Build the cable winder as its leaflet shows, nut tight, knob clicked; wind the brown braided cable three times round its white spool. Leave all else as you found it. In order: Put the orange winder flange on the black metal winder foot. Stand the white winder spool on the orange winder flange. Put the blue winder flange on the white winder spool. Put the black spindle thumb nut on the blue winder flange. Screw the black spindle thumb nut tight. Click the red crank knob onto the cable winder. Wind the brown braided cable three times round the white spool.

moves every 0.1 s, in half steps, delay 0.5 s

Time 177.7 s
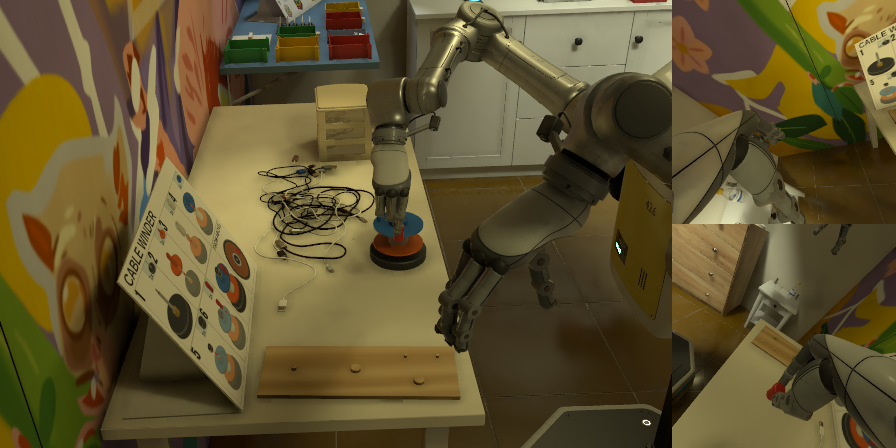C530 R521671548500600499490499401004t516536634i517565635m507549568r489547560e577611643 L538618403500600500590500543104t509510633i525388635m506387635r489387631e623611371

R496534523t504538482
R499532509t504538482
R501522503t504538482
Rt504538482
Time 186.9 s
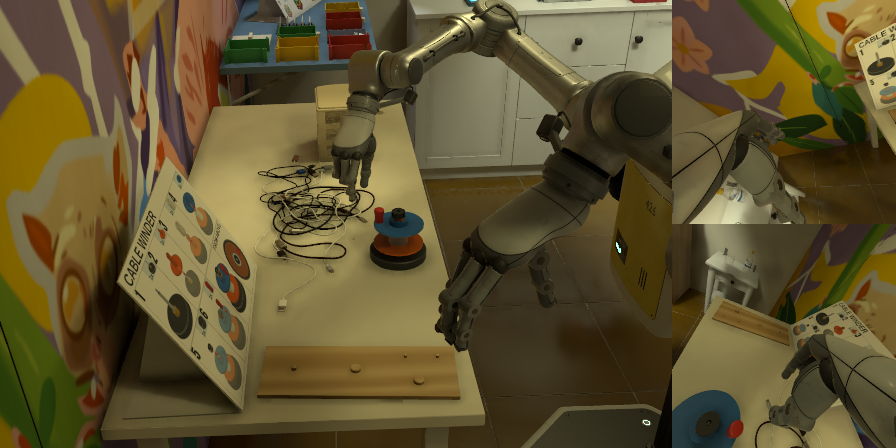C530 R501664562501600499448500415027t514520634i516581635m507547580r489543571e577607641 L538618403500600500590500543104t509510633i525388635m506387635r489387631e623611371

R489496491
R498498499499504502500
hold
R503500502
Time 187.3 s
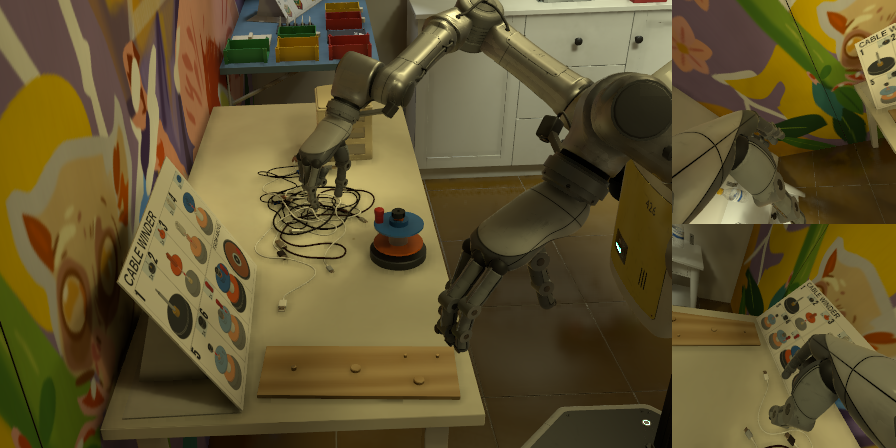C530 R488661548501600500423501436027t514520634i516581635m507547580r489543571e567601627 L538619403500600500590500543104t509510633i525388635m506387635r489387631e623611371

hold
hold
hold
B500499500
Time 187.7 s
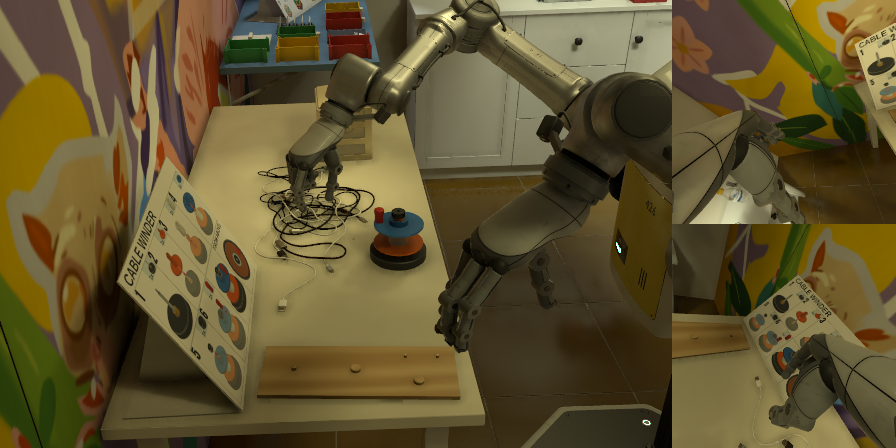C530 R485660545500600500419500441027t514520634i516581635m507547580r489543571e566600625 L538618403499600500590500543104t509510633i525388635m506387635r489387631e623611371

B499494500
B498486500
B497476500
B495468500
B494460500
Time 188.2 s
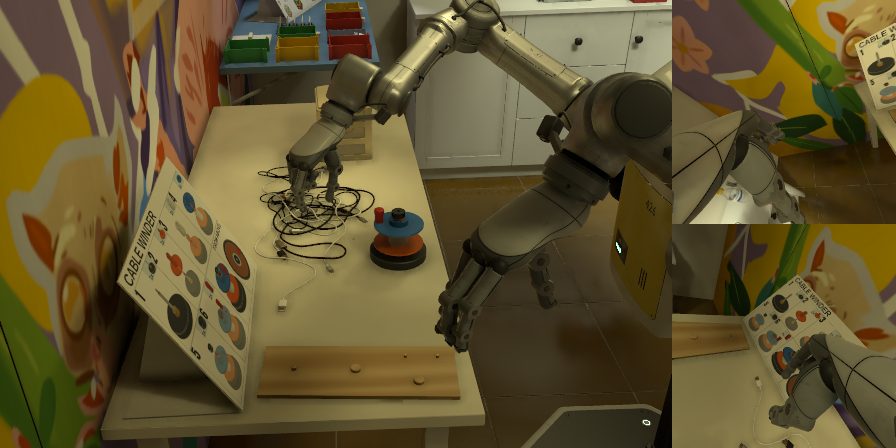C530 R485660545500600500419500441027t514520634i516581635m507547580r489543571e566601626 L538619403500600500590500543104t509510633i525388635m506387635r489387631e623611371

B493453500
B493447500
B492442500
B491437500
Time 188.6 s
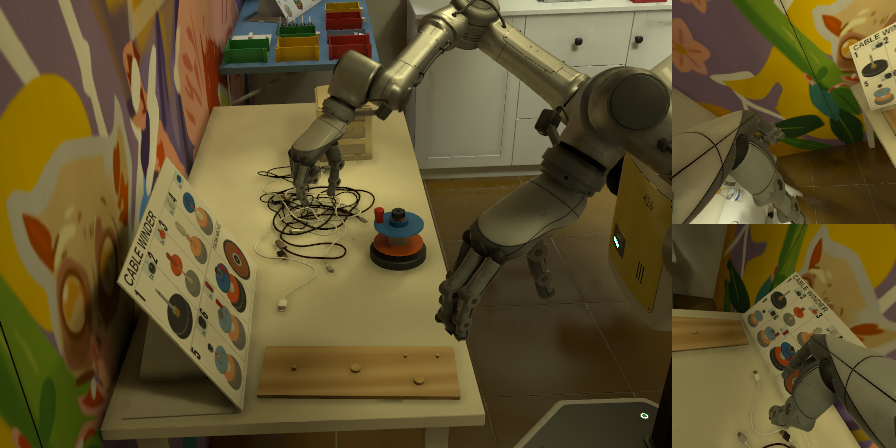C530 R487660555500600500419500441027t514520634i516581635m507547580r489543571e568601635 L539619412500600501590500543104t509510633i525388635m506387635r489387631e624611380

B490434500
B490431500
B489429500
B489429500
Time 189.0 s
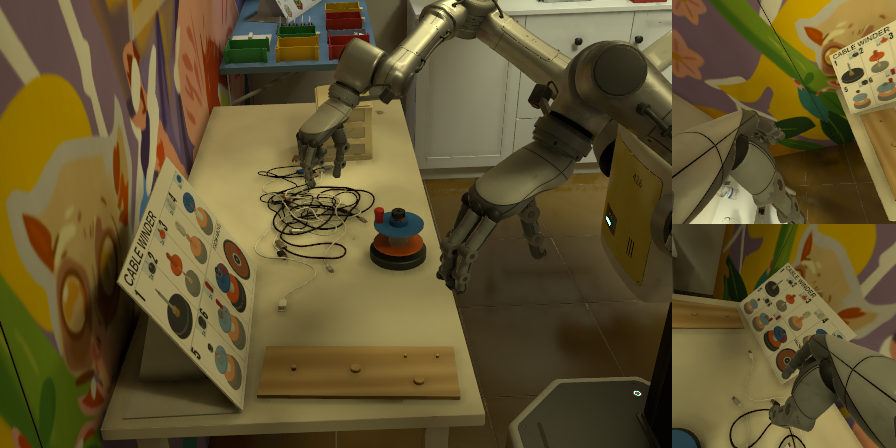C530 R490660577500600500419500441027t514520634i516581635m507547580r489543571e571601657 L542619434500600500590500543104t509510633i525388635m506387635r489387631e627611402

B490429500
B491432500
B491434500
B491438500
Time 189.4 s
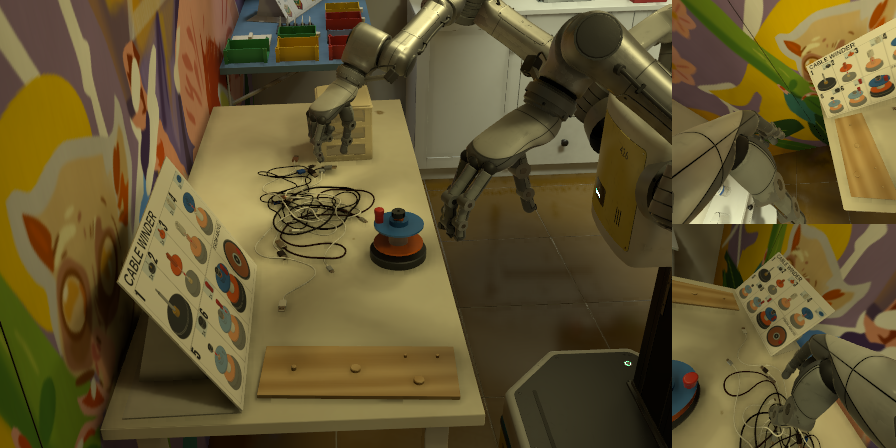C530 R494660606500600500419500441027t514520634i516581635m507547580r489543571e575601686 L547618464500600500590500543104t509510633i525388635m506387635r489387631e632611431

B492444500
B492449500
B493455500
B495463500
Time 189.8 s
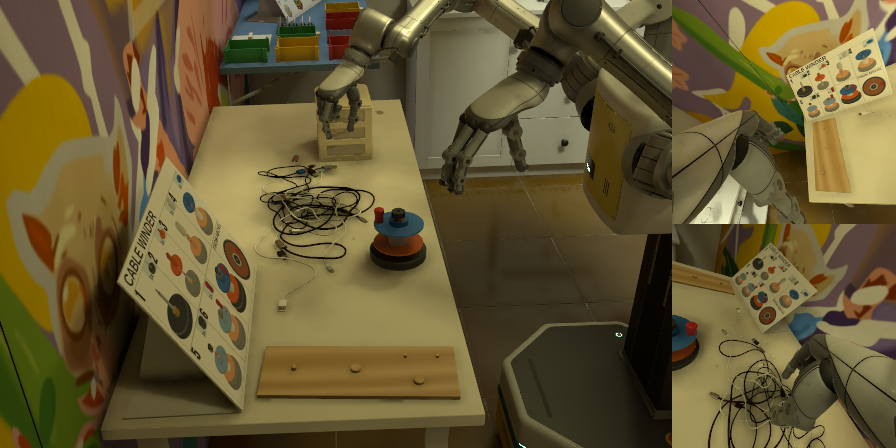C530 R498660636500600500419500441027t514520634i516581635m507547580r489543571e579601716 L551619493500600500590500543104t509510633i525388635m506387635r489387631e636611461

B496471500
B497480500
B498488500
hold
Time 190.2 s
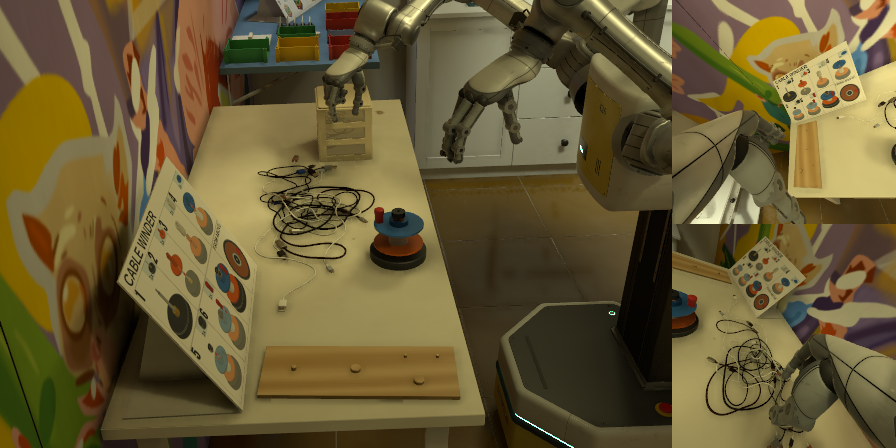C530 R501660658500600499419500441027t514520634i516581635m507547580r489543571e582601738 L554618516500600500590500543104t509510633i525388635m506387635r489387631e639611483

hold
hold
hold
hold
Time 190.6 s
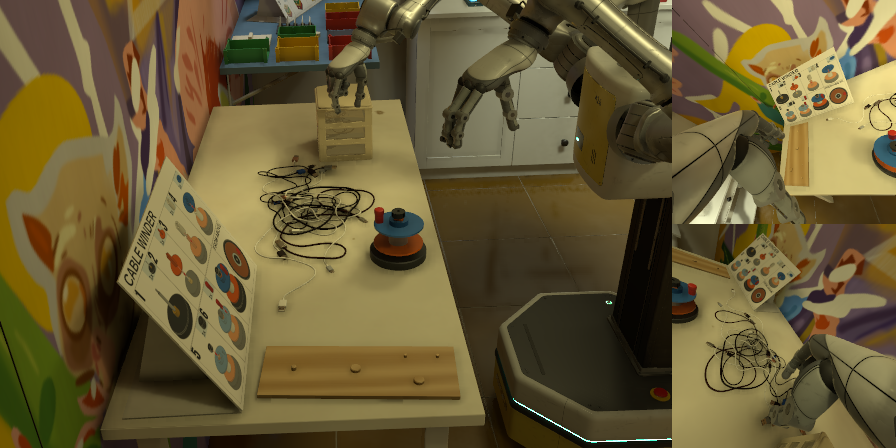C530 R502660668500600499419499441027t514520634i516581635m507547580r489543571e583601747 L555618525500600500590500543104t509510633i525388635m506387635r489387631e640611492

hold
hold
hold
hold
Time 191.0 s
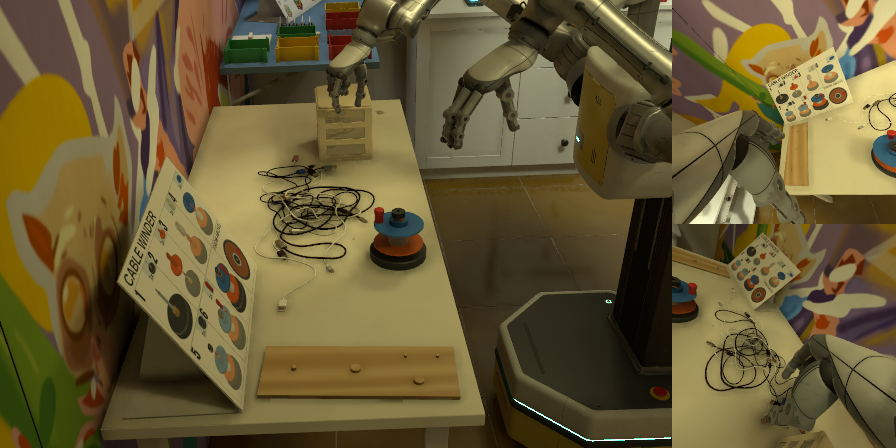C530 R502660667500600500419500441027t514520634i516581635m507547580r489543571e583601747 L555619525500600500590500543104t509510633i525388635m506387635r489387631e640611492

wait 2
Li499500500m500503500
Li497500500m499521497r499514501
Li494500500m499551481r499542493
Li493500500m500559454r500565465
Lm501541451r501554446
Li497500500m501516465r502527452
hold
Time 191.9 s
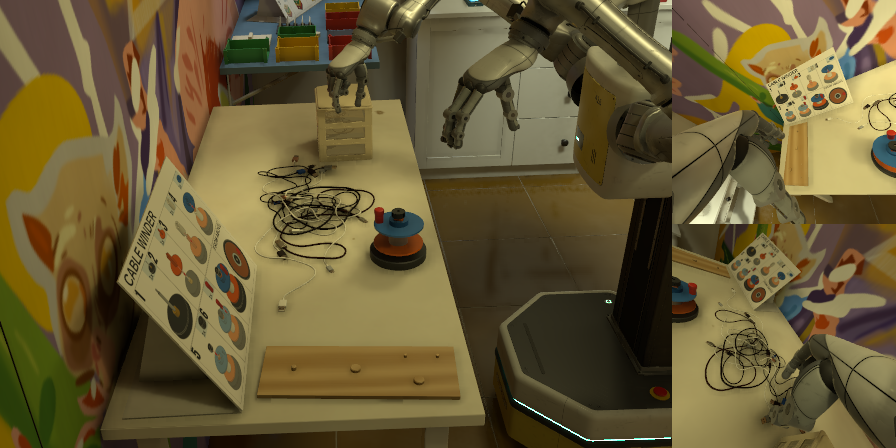C530 R502660667500600500419500441027t514520634i516581635m507547580r489543571e583601747 L555619525500600500590500543104t509510633i524387635m506389635r489387631e640611492

Lm500501496r501501492
Lr500499495
Rt500499501i500502501
Rt499491502i500511502
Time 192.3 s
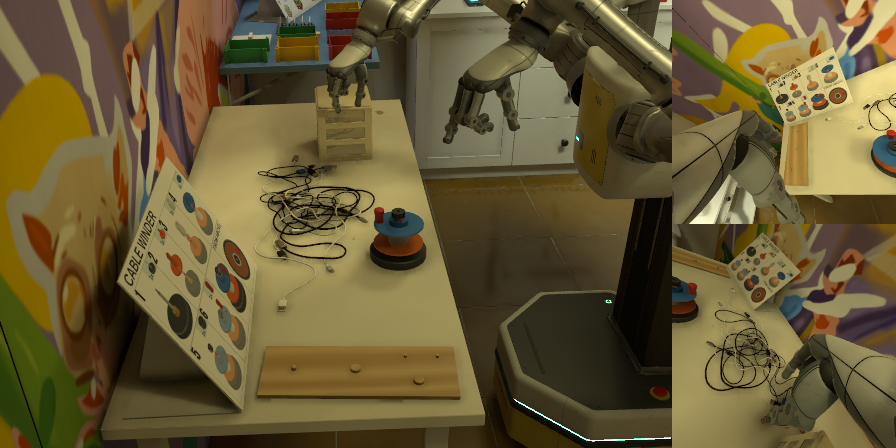C530 R502660667500600500419500441027t514520634i516581635m507547580r489543571e583601747 L555619525500600500590500543074t509510633i517389635m506452588r488456589e640611492

Rt497480501i500519501
Rt496474499i500526499
Rt497478497i501521497
Ri500512498
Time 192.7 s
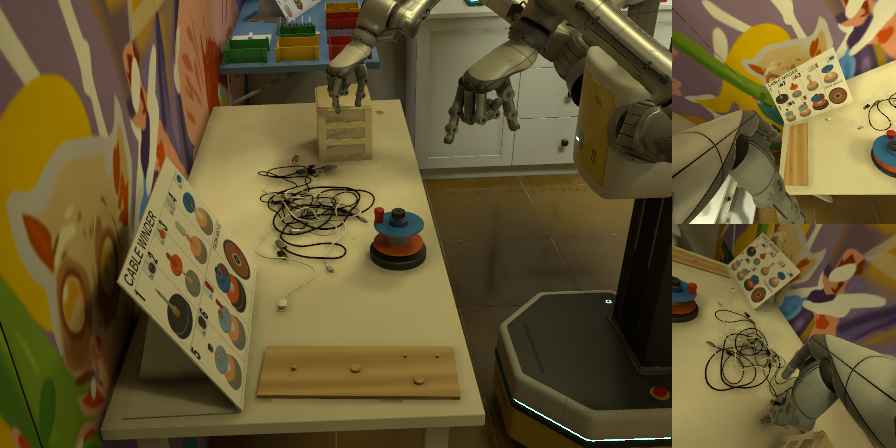C530 R502660667500600500419500441027t514520634i516581635m507547580r489543571e583601747 L555619525500600500590500543073t509510633i516388634m506453581r489457573e640611492

Ri500504499
hold
hold
hold
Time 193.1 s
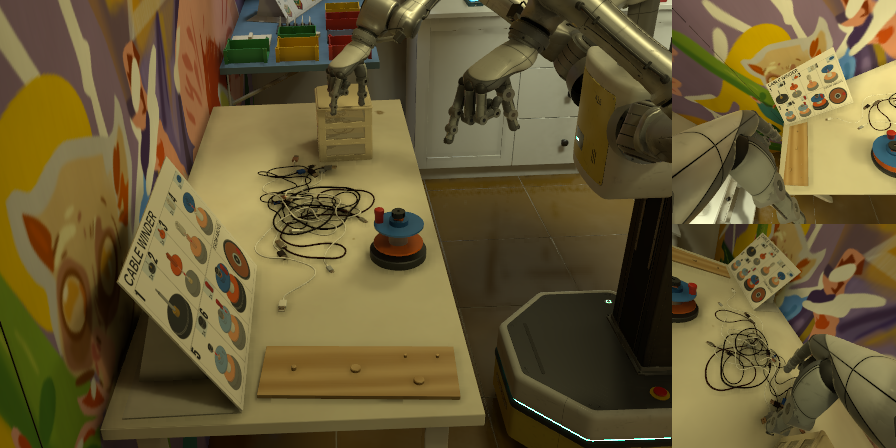C530 R502660667500600500419500441055t511502636i516600637m507547580r489543571e583601747 L555619525500600500590500543073t509510633i516388634m506453581r489456571e640611492

hold
hold
hold
hold
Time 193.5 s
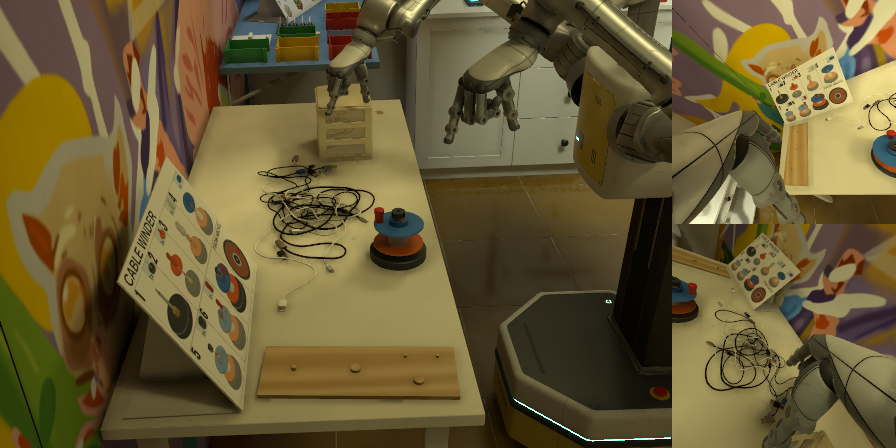C530 R502660667500600500419500441073t509490633i516610635m507547580r489543571e583601747 L555619525500600500590500543073t509510633i516388634m506453581r489456571e640611492

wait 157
L486506512500496500500t501495501i500507501
L467516525500492500500t501492501i500510501
L442530540500488500500t502489501i500512501
L423538552500484500500t502489500i500511500
L412544560500480500500t502491500i500511497
L407548564499478502500t502491496i500511493
L403550566499478502500t502491493i500510490
L403550566499478502500t503490490i500509491e393494560
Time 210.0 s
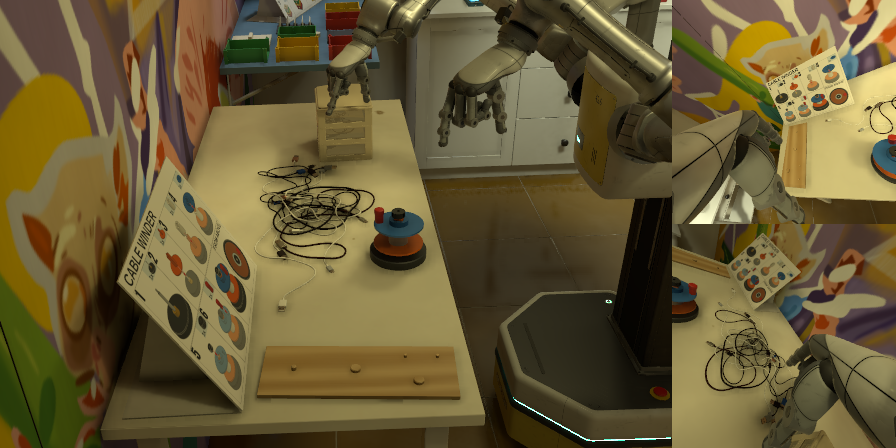C530 R502660667500600500419500441073t509490633i516610635m507547580r489543571e583601747 L548622529500600501588500548060t510502634i516398635m506453581r489456571e633610494

L403550566499478502500t502490491i500510495
L403548566498478503500t502490495i501510498
L403548563501478503500t501491498i501510500
L403550563501478503500i501506500
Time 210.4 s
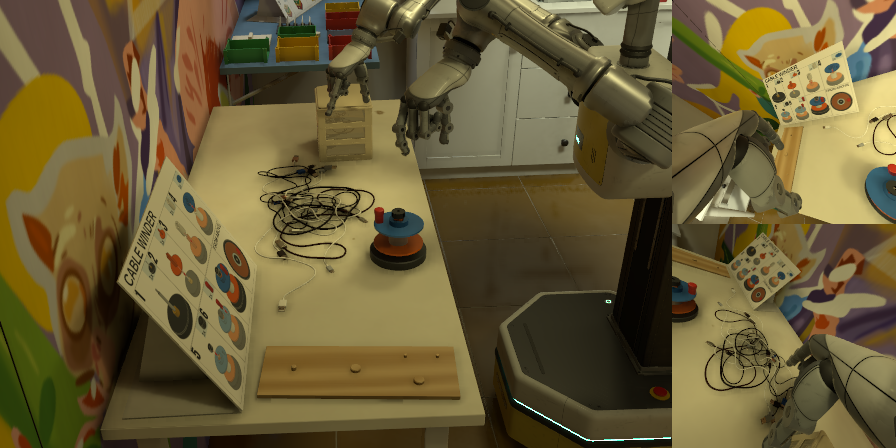C530 R502660667500600500419500441073t509490633i516610635m507547580r489543571e583600747 L528633542501600501579499561040t512489631i517413629m506453581r489456571e611608503

L403550563499478502500t501496500i501505500
L404550564498478503500t501497500i501505500
L411554561500480504500t500497500
L423558552500480504500t501495500
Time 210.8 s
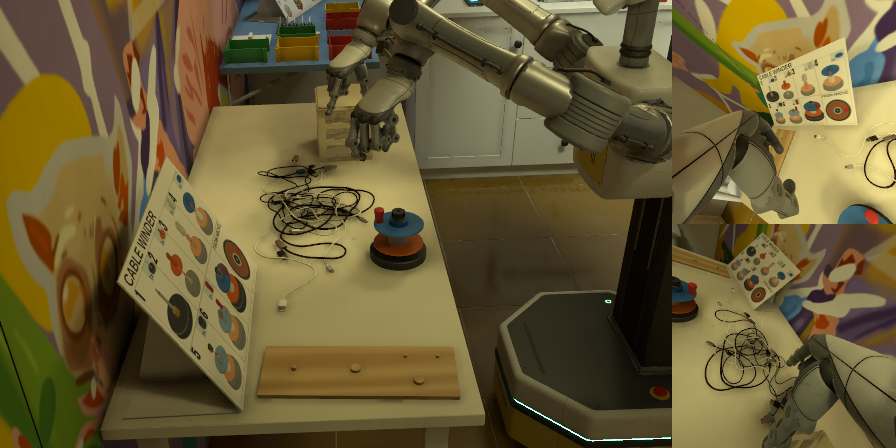C530 R502660667500600500419500441073t509490633i516610635m507547580r489543571e583600747 L507644555501600501568499573022t515477623i517425624m506453581r489456571e590609518

L441556537498484503500t501495500
L460552525499488502500t500499499i500501499
L475550515t500497499i500504498m500500499r500500499
L482550510t500498500i499500500m500499500r500501500
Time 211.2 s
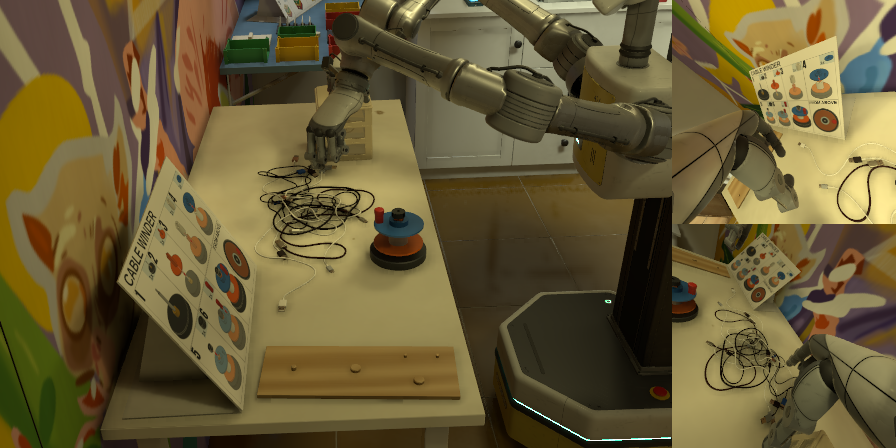C530 R502660667500600500419500441073t509490633i516610635m507547580r489543571e583600747 L488653567501600501557499582015t516473623i518430624m506453580r489456571e575612534

L488550509
L491552507501500503500
L495556504t500499500
L499560502r500499500
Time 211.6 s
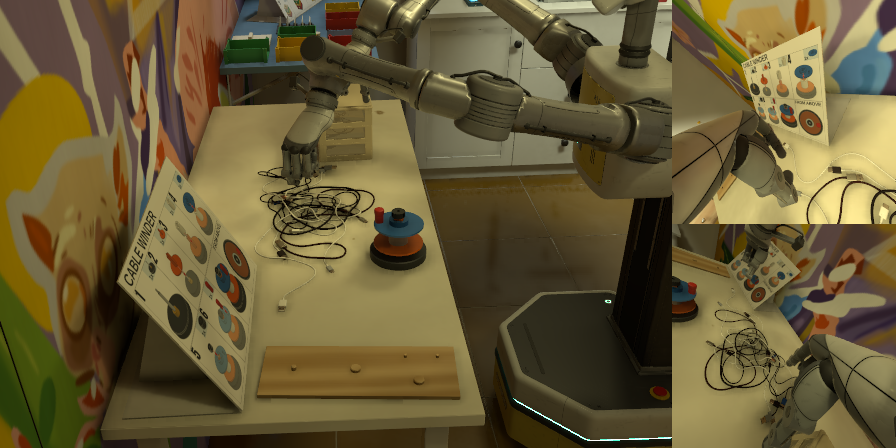C530 R502660667500600499419500441073t509490633i516610635m507547580r489543571e584600748 L476667575501600500548499588010t516469622i519433623m506453580r489456571e563620552

L503562499
L503560499
L503550499
L503538499
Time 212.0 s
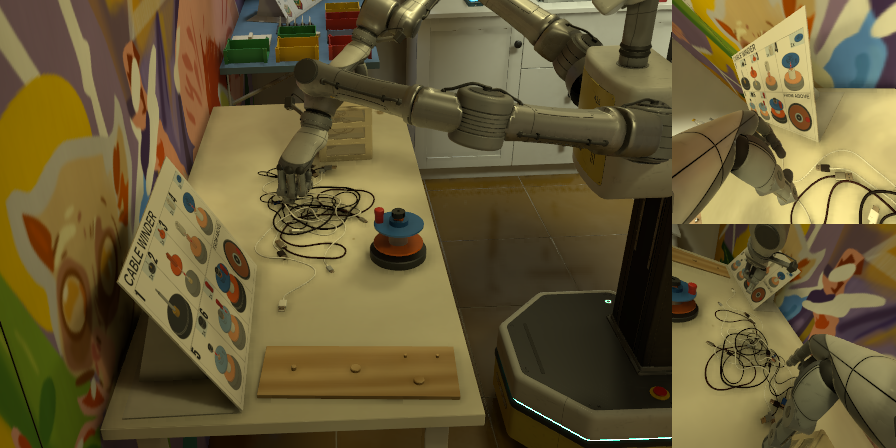C530 R502660667500600499419500441073t509490633i516610635m507547580r489543571e584600748 L473679577500600500548500588009t517467622i518432624m507453580r489457571e561626553

L503520499
hold
hold
hold
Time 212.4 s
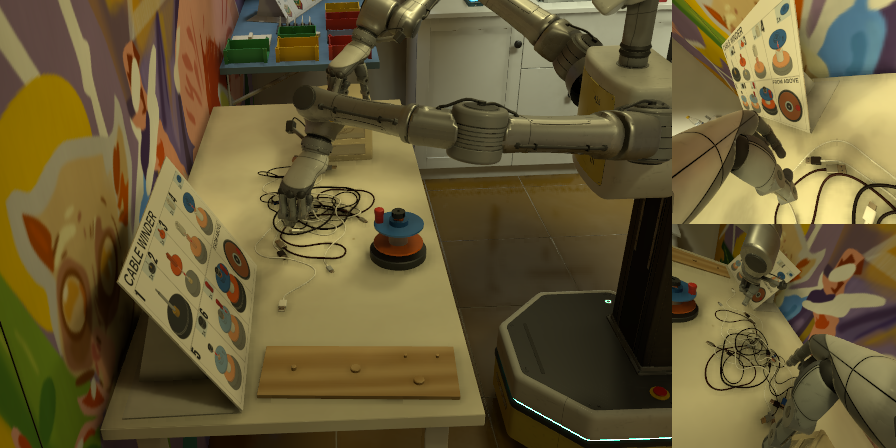C530 R502660667500600499419500441073t509490633i516610635m507547580r489543571e584600748 L473692577500600500548500588008t517466622i518431624m507453580r489456571e560633553

hold
hold
hold
hold
hold
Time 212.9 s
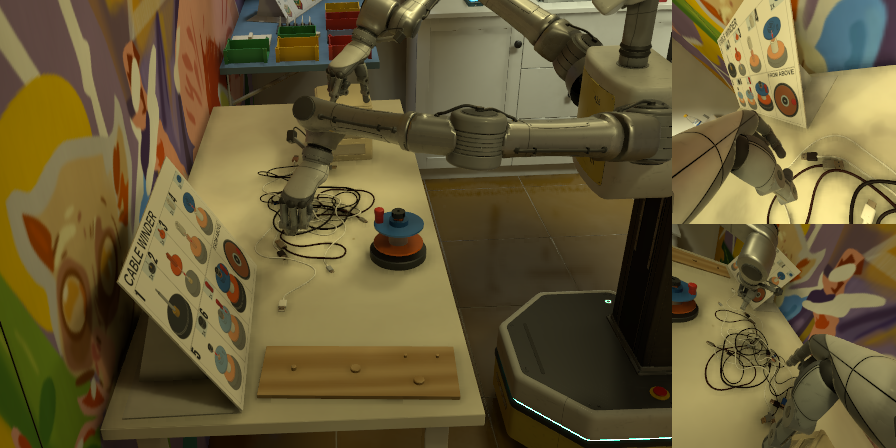C530 R502660667500600499419500441073t509490633i516610635m507547580r489543571e584600748 L473695577500600501548500588008t517466622i518431624m507453580r489456571e560634552

hold
L500514496
L500530493500502500500
L501540491500504500500
L501540491
L501536494
L501532498
L502528501
L504526500
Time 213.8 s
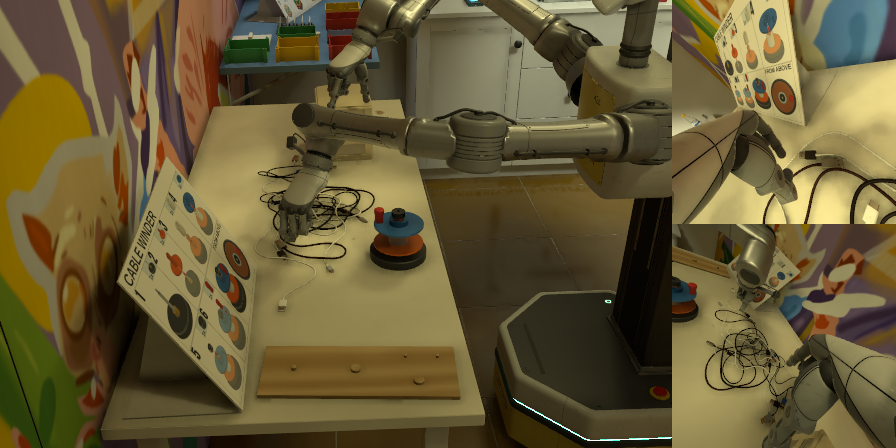C530 R502660667500600499419500441073t509490633i516610635m507547580r489543571e584600748 L473700576500600500550500587008t517466622i518431624m507453580r489456571e560637552

L503514499
hold
hold
hold
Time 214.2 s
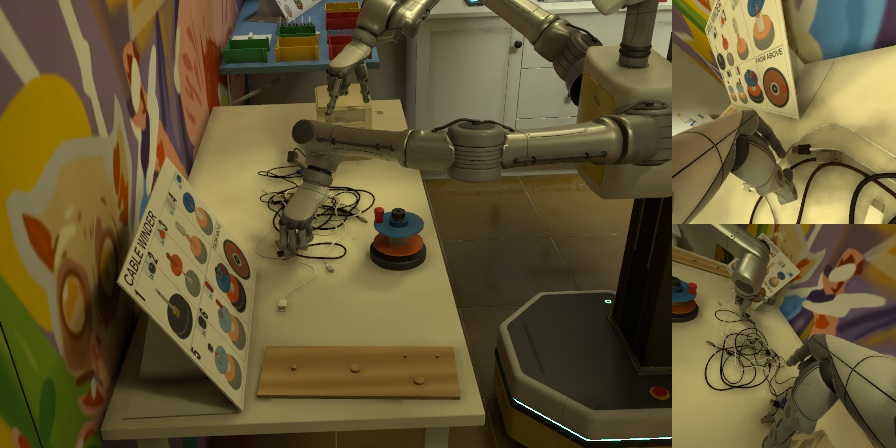C530 R502660667500600499419500441073t509490633i516610635m507547580r489543571e584600748 L473708575500600500550500587008t517466622i518431624m507453580r489456571e560641552

Lt500496500i500503500
Lt501495500i501504500
Lt501495500
Lt501495500i501504500
Lt501495500i500504500
Lt501495500i500504500
